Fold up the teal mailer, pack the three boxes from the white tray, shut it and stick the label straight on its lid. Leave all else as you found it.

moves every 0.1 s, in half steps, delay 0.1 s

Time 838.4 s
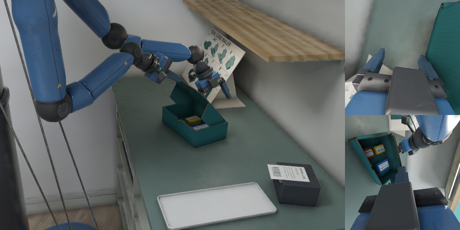C527 R514629570571554546545416530000e424618483 L558665597550586492423540450093e451597591

R501526498
R492538493 L498506499
R490544493
R492544493
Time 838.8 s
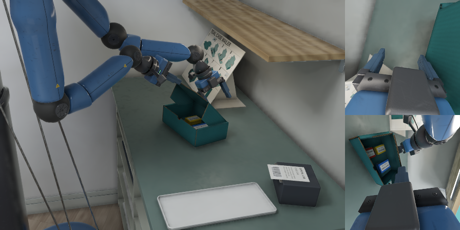C527 R513632570571553546544415529000e423618482 L558665597551586492423541451092e451597591

R495548496
R501550498499500502500
R506538502
hold
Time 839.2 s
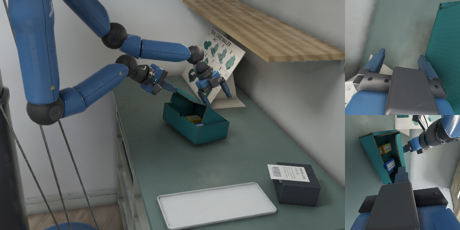C527 R509640568571553546544415529000e420618478 L559665598552585493424542451091e451597591

hold
hold
R505504504
hold
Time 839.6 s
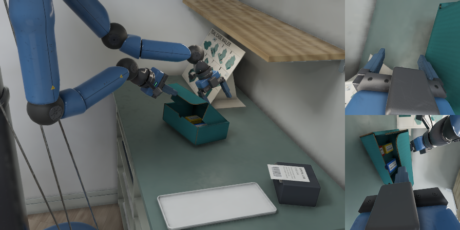C527 R510642568571553546545415529000e420618478 L558665598551586493424541450092e451597591

R505512504
R508532507
R515548511
R524552516
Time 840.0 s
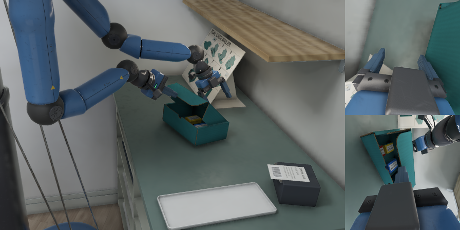C527 R510645568571553546545415529000e420618478 L558665597551586492423541450092e451597591

R531548520
R539540524
R528522517
R493492496
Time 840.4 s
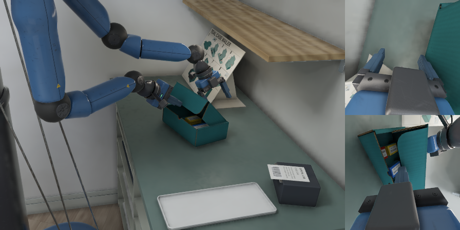C527 R516655572571553546545415529000e424618483 L558665597550586492423540450093e451597591

R467468479
R463454476 L496504499501500498500
R472446481499502502500
R485442489493502510500 L498504499
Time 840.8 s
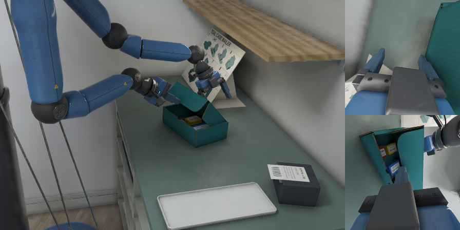C527 R512650569571553546545415529000e421618479 L558665597550586492423540450093e451597591

R494442498488500519540
R506442506484500526540
R510452507484500524540
R507472504491498514540
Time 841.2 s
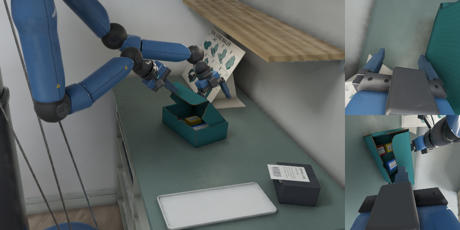C527 R511637568563566541555425535000e425618484 L558665597550586492423540450093e451597591

R500492500497500503540
R498498499500500500526
hold
hold
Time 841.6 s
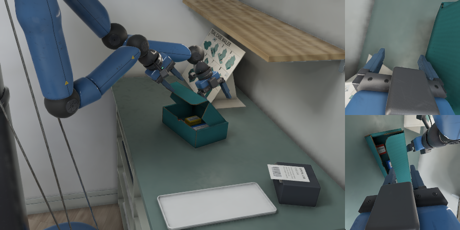C527 R511634569559571538560430539046e428617488 L558665597550586492423540450093e451597591

R500500500
hold
hold
R530502518492500512500
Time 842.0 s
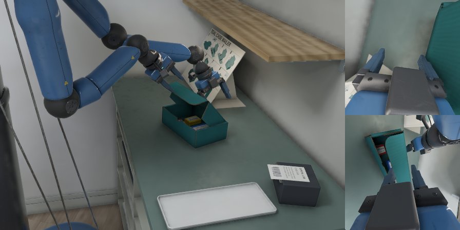C527 R511634569559571539560429538046e428617488 L558665597550586492423540450093e451597591

R555508534484500526500
R546518529481500528500
R521532513485500522500
R507542504491500514500
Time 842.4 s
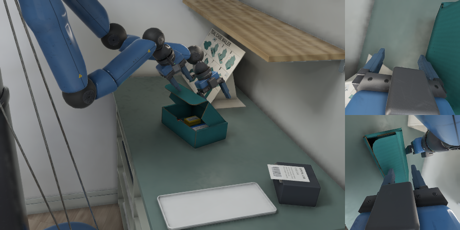C527 R519636574548582531569443545046e440614500 L558666597550586492423540450093e451598591

R500544500
R499542498
R500542500501500498500
R506544502501500496500
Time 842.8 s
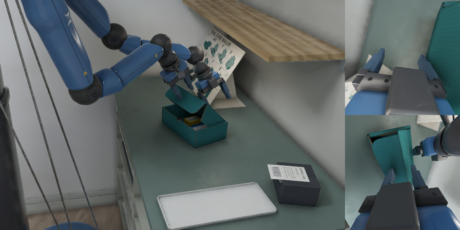C527 R520645574542586528572449547047e442613501 L558665597551586492423541450093e451598591

R507546504
R507544504
R505538504
R500534500499500502500
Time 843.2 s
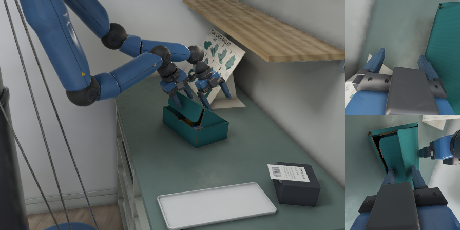C527 R521655574543586528572448547047e441613500 L558665597551586492423541450093e451597591

R495534496496500505519
R490530493493500510500
R486524491490500518500
R485524489488500519500
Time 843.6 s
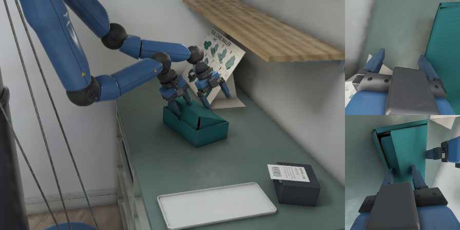C527 R519661574540588526573453548050e441613501 L558665597551586492423541450093e451598591

R485526489486500519500 L500502500
R486526491488500519500 L502490501
R491522495490500518500 L501476503
R495520496491500514500 L497470510
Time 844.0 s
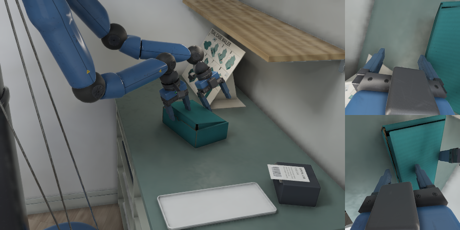C527 R516667572527595518579468552066e445611504 L558665597550586492423540450093e451598591

R497518497493500508500 L491472516
R499520498 L488474519
R498520499 L488476519
R498518499499502502500 L493484510
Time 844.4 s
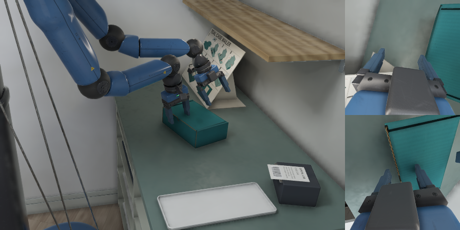C527 R516670571521597514581475553066e448610506 L556659600551586492423541450093e448600592

L499496502
hold
hold
hold
